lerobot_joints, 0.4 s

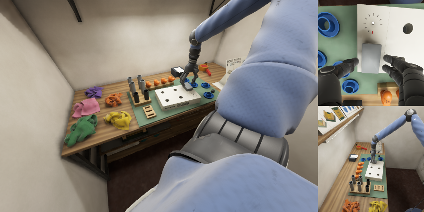R joints -7 126 -30 103 -45 28 44, 490 -823 125, -1 2 -100, 46 89 1, 66, tips 0 -45 177, 15 43 178, -15 44 178. Torso joints 610. Base. Head -46 44. Camera 110 -68 630, 50 -51 -70, -72 -70 0
{"j1.pos": -6.8, "j2.pos": 126.3, "j3.pos": -30.4, "j4.pos": 102.8, "j5.pos": -45.3, "j6.pos": 28.1, "j7.pos": 43.7, "grip.pos": 43, "thumb_x.pos": 0.0, "thumb_y.pos": -45.2, "thumb_z.pos": 176.7, "index_x.pos": 15.2, "index_y.pos": 43.3, "index_z.pos": 178.3, "middle_x.pos": -15.2, "middle_y.pos": 43.6, "middle_z.pos": 177.9, "t1.pos": 610.1, "forward.pos": 0.0, "left.pos": 0.0, "turn_left.pos": 0.0, "pan.pos": -46.0, "tilt.pos": 43.9}

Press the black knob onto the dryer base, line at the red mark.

{"j1.pos": -4.9, "j2.pos": 129.0, "j3.pos": -38.4, "j4.pos": 100.8, "j5.pos": -40.6, "j6.pos": 31.4, "j7.pos": 22.3, "grip.pos": 36, "thumb_x.pos": 0.0, "thumb_y.pos": -38.4, "thumb_z.pos": 176.7, "index_x.pos": 15.2, "index_y.pos": 36.7, "index_z.pos": 178.4, "middle_x.pos": -15.2, "middle_y.pos": 37.2, "middle_z.pos": 178.0, "t1.pos": 610.1, "forward.pos": 0.0, "left.pos": 0.0, "turn_left.pos": 0.0, "pan.pos": -45.9, "tilt.pos": 43.9}
